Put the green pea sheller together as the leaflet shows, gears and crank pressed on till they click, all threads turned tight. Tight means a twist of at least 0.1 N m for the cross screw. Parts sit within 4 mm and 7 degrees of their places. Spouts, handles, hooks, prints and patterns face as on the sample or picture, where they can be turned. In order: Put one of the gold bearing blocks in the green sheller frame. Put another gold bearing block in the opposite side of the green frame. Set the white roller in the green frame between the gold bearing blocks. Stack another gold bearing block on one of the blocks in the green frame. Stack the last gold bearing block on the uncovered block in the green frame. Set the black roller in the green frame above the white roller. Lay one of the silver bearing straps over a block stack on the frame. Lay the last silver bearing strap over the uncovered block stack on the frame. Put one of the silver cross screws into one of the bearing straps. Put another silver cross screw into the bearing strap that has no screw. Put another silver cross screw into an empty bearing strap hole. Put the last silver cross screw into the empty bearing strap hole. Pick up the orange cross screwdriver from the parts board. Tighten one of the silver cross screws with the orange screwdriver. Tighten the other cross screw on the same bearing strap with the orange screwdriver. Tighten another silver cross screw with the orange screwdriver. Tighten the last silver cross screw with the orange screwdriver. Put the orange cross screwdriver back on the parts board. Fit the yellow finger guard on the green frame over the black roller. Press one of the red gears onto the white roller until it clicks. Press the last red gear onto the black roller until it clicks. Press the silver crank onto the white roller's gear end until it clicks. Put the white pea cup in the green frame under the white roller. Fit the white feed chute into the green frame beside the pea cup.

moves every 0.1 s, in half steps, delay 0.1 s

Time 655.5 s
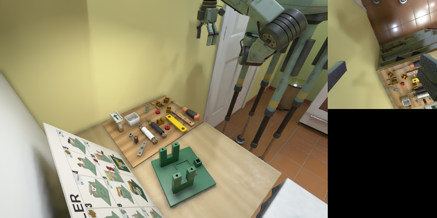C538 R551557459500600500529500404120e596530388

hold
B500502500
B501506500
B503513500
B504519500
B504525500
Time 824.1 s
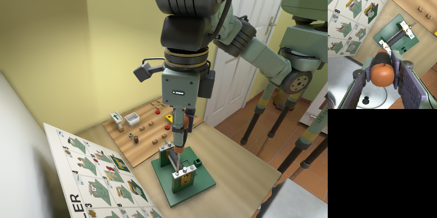C538 R507560306501600500507500600031e553533377

R500500500499388502500
R500498500500386500500
R500500500500388500500
R500500500500384500500
R499500502500386500500
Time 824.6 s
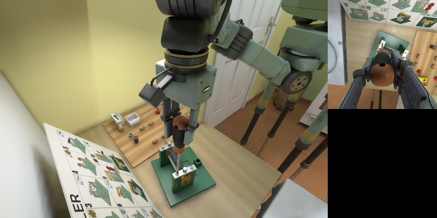C538 R507560306500600500415500553031e551535377

R500500500500388500500
R500500500500388500500
R500498500500386500500
R500498500499388502500
R500500500499386502500
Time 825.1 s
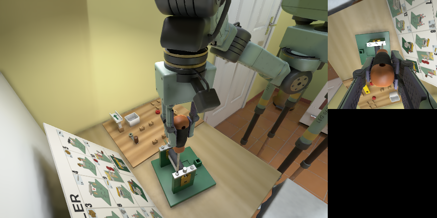C538 R507560306500600500413500451031e550537376

R500500500500384500500
R500500500500386500500
R500500500500388500500
R500500500500394500500
R500504500500434500500
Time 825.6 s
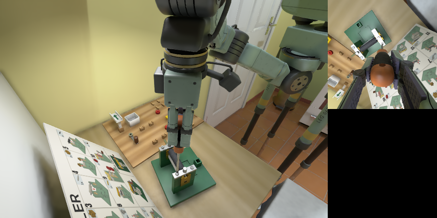C538 R507560306500600499501499400031e550539376

R500508500500484500500
R500506500500544500500
R500502500500592500500
R500504500501612498500
R500504500501614498500
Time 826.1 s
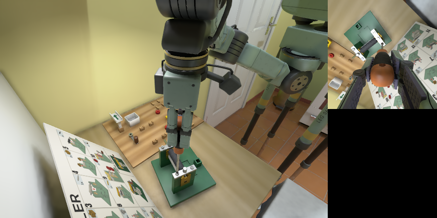C538 R507561306500600500455500411031e550538377

R500504500500612500500
R500504500500614500500
R500504500501616498500
R500504500501614498500
R500504500501616498500
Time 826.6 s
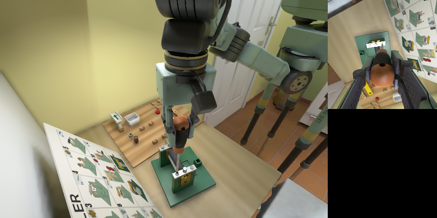C538 R507561306500600499400500498031e551536377

R501504498501614498500
R501504498501616498500
R501504498501614498500
R500504500501614498500
R500504500501614498500
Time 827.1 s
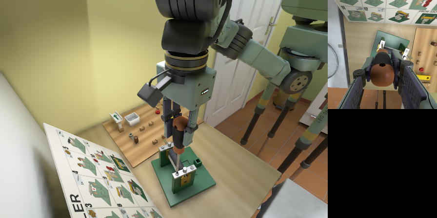C538 R507561306500600500451500587031e552534378

R501504498500616500500
R501504498500614500500
R498504499501614498500
R498504499501614498500
R500504500500616500500
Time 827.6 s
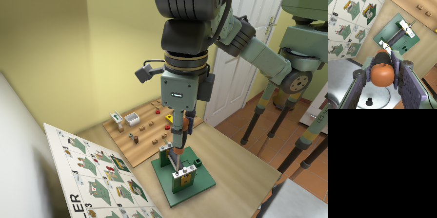C538 R507561306500600500554500584031e553531377

R500504500500616500500
R498504499500614500500
R498504499501606498500
R500504500500566500500
R501504498500522500500
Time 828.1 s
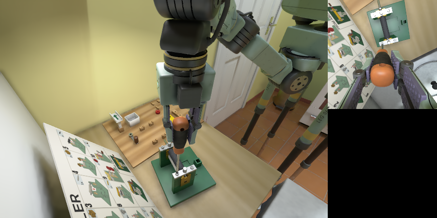C538 R507561306500600499600500506031e555529378

hold
hold
R500496500
R500490500500492500500
R501492498500452500500
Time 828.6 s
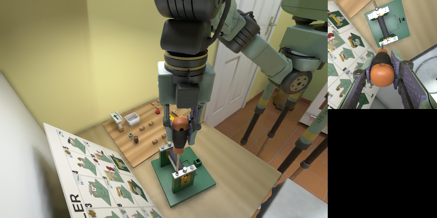C538 R507561306500600500600500506031e555528377

R501498498500408500500
R500502500500390500500
R500502500500386500500
R502500501499384502500
R500500500499386502500
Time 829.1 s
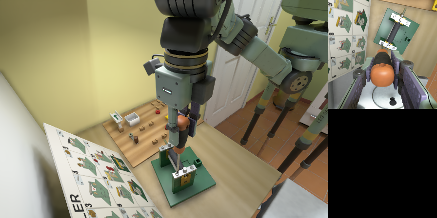C538 R508561306500600500549500587031e553531377

R500500500500386500500
R500502500500388500500
R500500500500384500500
R500500500500384500500
R500500500500386500500
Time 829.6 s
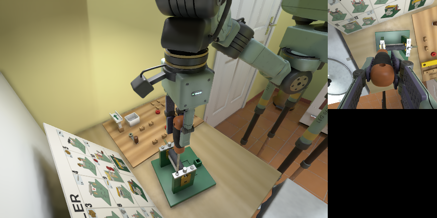C538 R507561306500600500446500584031e552534377

R502500501500386500500
R502500501500388500500
R499500502500386500500
R498500499500384500500
R500500500500388500500
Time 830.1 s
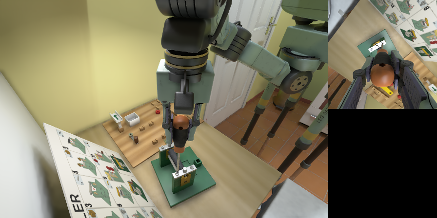C538 R507561306500600500400500491031e551536376

R500498500500386500500
R499498502500384500500
R500500500500386500500
R500500500500388500500
R500500500500388500500
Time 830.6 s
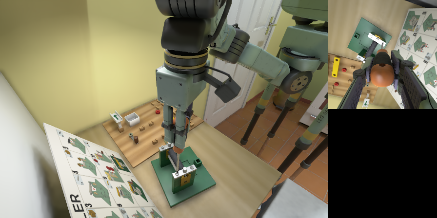C538 R507561306500600500461500408031e550538376

R500500500500394500500
R500504500500434500500
R500508500500484500500
R500506500500544500500
R500504500500592500500
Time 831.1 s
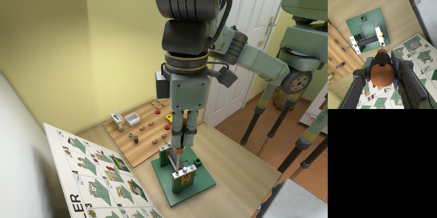C538 R507561306500600500496500400031e549539377

R500504500501610498500
R500504500501614498500
R500504500501616498500
R500504500501616498500
R500504500501614498500
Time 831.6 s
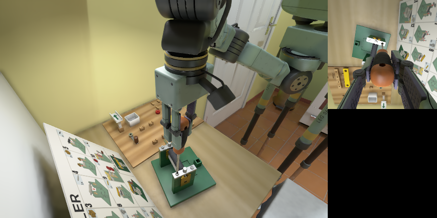C538 R507561306500600499411500455031e550537377

R500504500501616498500
R501504498501616498500
R501504498501614498500
R501504498501616498500
R500504500501616498500
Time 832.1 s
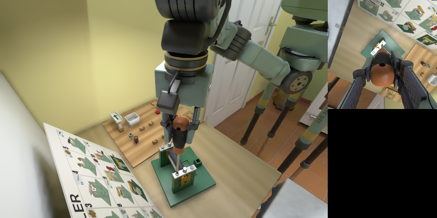C538 R507561306500600500425500567031e551535378

R500504500500614500500
R501504498501618498500
R499504497501618498500
R501504498501614498500
R500504500500616500500
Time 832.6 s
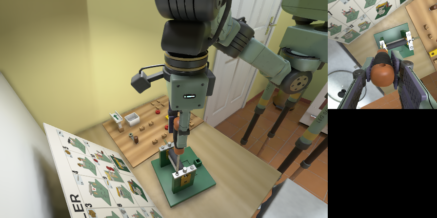C538 R507562306500600500515500599031e553532378

R500504500500614500500
R498504499501614498500
R498504499501614498500
R500504500500614500500
R500504500500606500500
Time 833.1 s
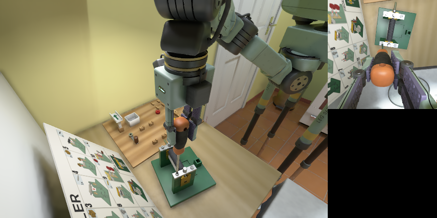C538 R507562306500600500594500533031e554529378

R500504500501566498500
R501504498501524498500
hold
R500504500
hold
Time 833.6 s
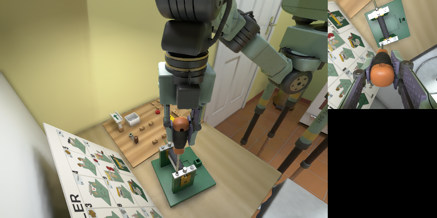C538 R507562306500600500600500504031e555528378

R500498500
R501492498500492500500
R501492498500452500500
R501496498500408500500
R500502500500388500500
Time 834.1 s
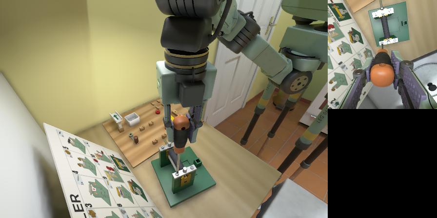C538 R508561306501600500587500549031e555529377

R500502500500386500500
R500500500499386502500
R500500500499384502500
R500502500500388500500
R500500500500386500500
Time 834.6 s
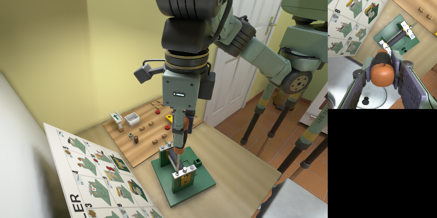C538 R507561306500600500508500600031e553533377

R502500501500388500500
R502500501500386500500
R500500500500388500500
R500500500500386500500
R500500500500384500500
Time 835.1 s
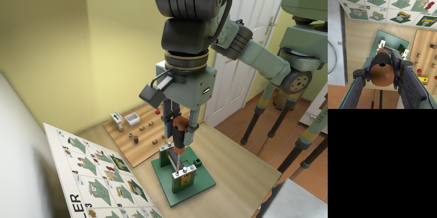C538 R508561306500600500415500553031e551535377

R500500500500388500500
R500500500500386500500
R499498502500384500500
R499498502500384500500
R500500500500388500500
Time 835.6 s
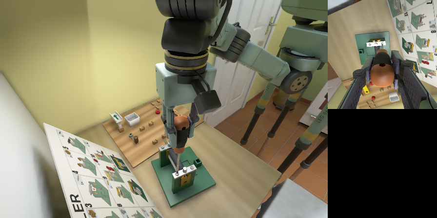C538 R507561306500600500413500450031e550537377

R500502500500388500500
R500500500500388500500
R500498500500384500500
R500500500500392500500
R498504499500434500500
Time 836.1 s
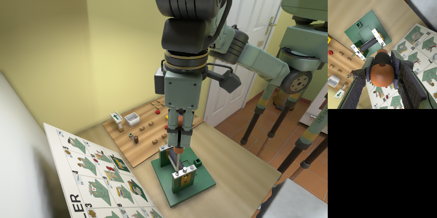C538 R507561306500600500501500400031e550539376

R500508500500484500500
R500506500500544500500
R500504500500590500500
R500504500501612498500
R500504500501618498500
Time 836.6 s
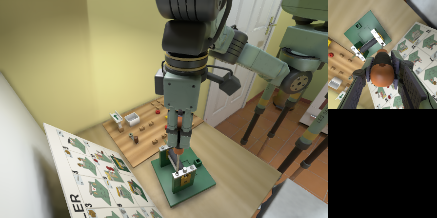C538 R507562306500600500457500410031e550538377

R500504500500618500500
R500504500500616500500
R500504500501616498500
R501504498501618498500
R501504498501616498500
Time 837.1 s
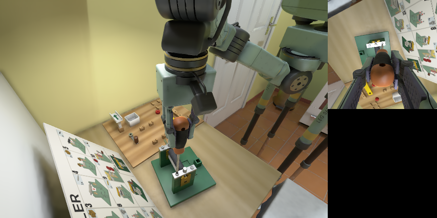C538 R507562306500600500400500498031e550536377

R501504498500614500500
R501504498500618500500
R500504500501616498500
R500504500501616498500
R500504500500618500500
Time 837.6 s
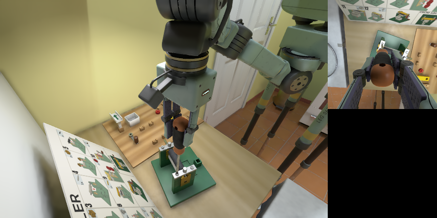C538 R507562306500600500450500586031e552534378

R501504498500618500500
R498504499501618498500
R498504499501616498500
R500504500500614500500
R500506500500614500500
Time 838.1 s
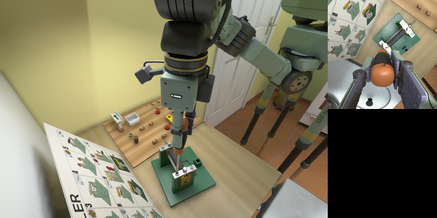C538 R508562306500600500554500584031e553531378

R498506499500616500500
R498506499501616498500
R498506499500606500500
R500506500500568500500
R500504500500524500500
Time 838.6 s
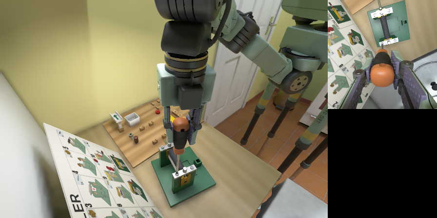C538 R507562306500600500600500507031e555529378

hold
hold
R498498499
R498492499500492500500
R501492498500452500500
R503496499500408500500
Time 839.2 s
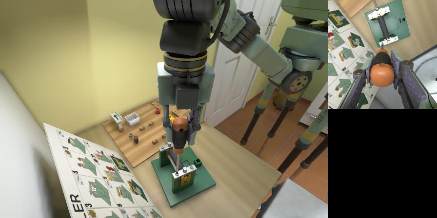C538 R507561306500600500599500512031e555529377

R500502500500390500500
R500502500499388502500
R500500500499384502500
R500500500500388500500
R500502500500386500500
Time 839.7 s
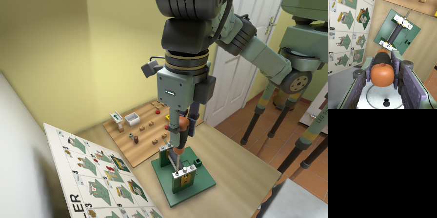C538 R507561306500600499540500592031e553532377

R500502500500384500500
R502500501500384500500
R502500501500386500500
R500500500500388500500
R499500502500386500500
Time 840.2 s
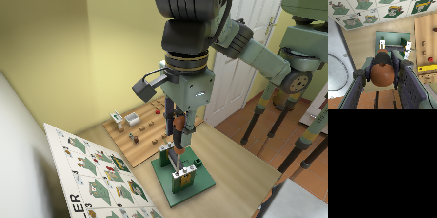C538 R508561306500600500437500578031e551535377

R500500500500386500500
R500500500500386500500
R500500500500388500500
R500500500500384500500
R500500500500386500500
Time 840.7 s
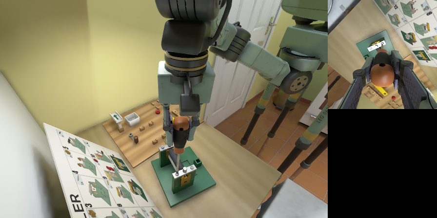C538 R507561306500600500405500470031e550537377

R500498500500386500500
R500500500500386500500
R500500500500388500500
R498500499500386500500
R498500499500394500500
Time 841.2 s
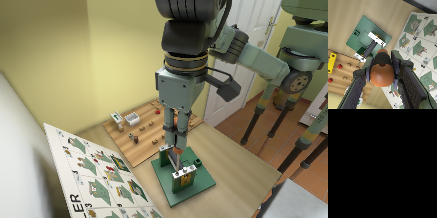C538 R507561306500600500471500404031e550539376

R500504500500432500500
R500506500500486500500
R500506500500546500500
R500506500500592500500
R500506500500612500500
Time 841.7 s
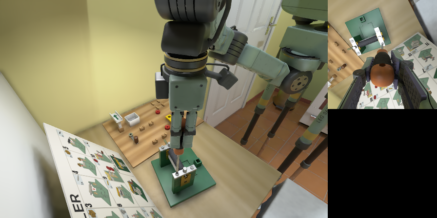C538 R507562306500600500486500401031e549539377

R500506500500614500500
R500506500501616498500
R498506499501616498500
R500506500501614498500
R500506500500618500500
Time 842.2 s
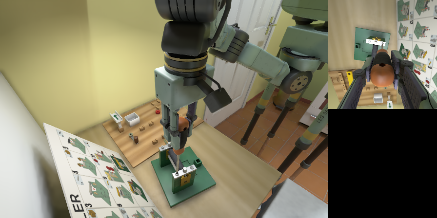C538 R507562306500600500407500464031e550537377

R500506500500618500500
R501506498501618498500
R499506497501616498500
R501506498501614498500
R500506500500616500500
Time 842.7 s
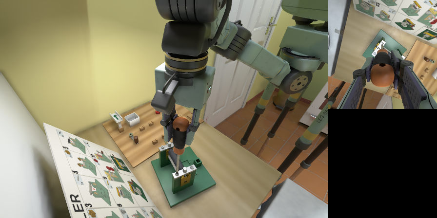C538 R507562306500600500425500566031e551535378

R500506500500616500500
R498506499501616498500
R498506499501616498500
R500506500500616500500
R500506500500614500500
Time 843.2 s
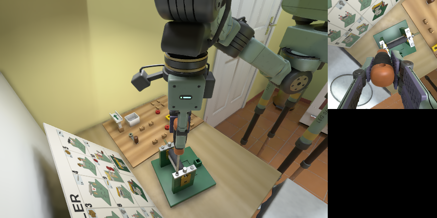C538 R507562306500600500524500597031e553532378

R498506499501616498500
R498506499501618498500
R500506500500616500500
R500506500500608500500
R498506499501570498500
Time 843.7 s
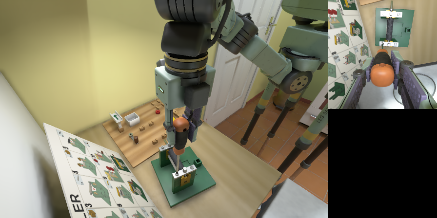C538 R508562306500600499597500525031e555529379

hold
hold
R500506500500502500500
hold
hold
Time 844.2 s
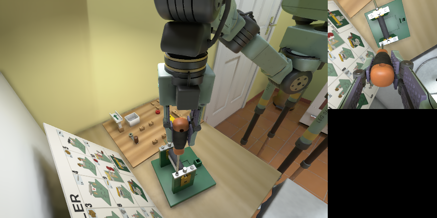C538 R507562306500600500600500505031e555529378

R498498499
R500492500500494500500
R501494498500456500500
R503498499499416502500
R500502500500398500500
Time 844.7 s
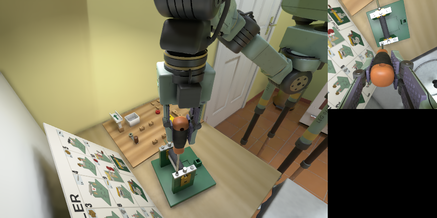C538 R508561306500600499593500537031e554529378

R500502500500394500500
R500502500500396500500
R502500501499394502500
R500500500500398500500
R500500500500394500500
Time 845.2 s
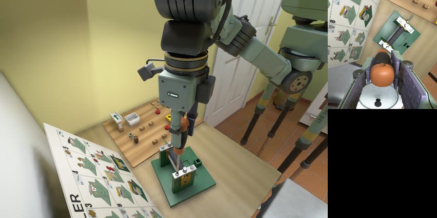C538 R508561306500600500528500596031e553532378

R500500500500396500500
R500500500500392500500
R500500500500394500500
R500500500500396500500
R500500500500396500500
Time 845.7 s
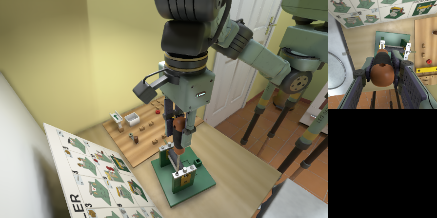C538 R507562306500600500435500576031e551535377

R500500500500396500500
R500500500500394500500
R500500500500402500500
R499504502500438500500
R500508500
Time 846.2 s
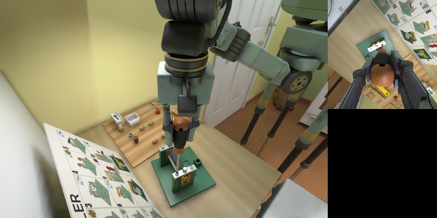C538 R507562306500600500400500492031e550537377

R500508500
R500508500500500500500
hold
hold
R498508499501530498500
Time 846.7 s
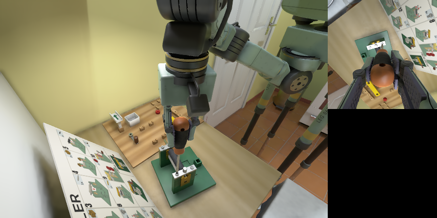C538 R508562306500600499401500488031e550537378

R498508499501560498500
R500508500501572498500
R500508500500572500500
R500508500501572498500
R498508499501572498500
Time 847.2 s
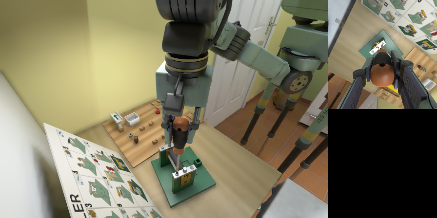C538 R508562306500600499409500542031e551536378

R498508499501574498500
R500508500501572498500
R501508498500572500500
R501508498500572500500
R498508499501572498500
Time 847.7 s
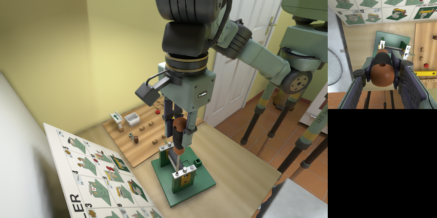C538 R508562306499600500461500592031e552534378

R498508499501572498500
R498508499501572498500
R498508499500574500500
R498508499500572500500
R498508499500572500500
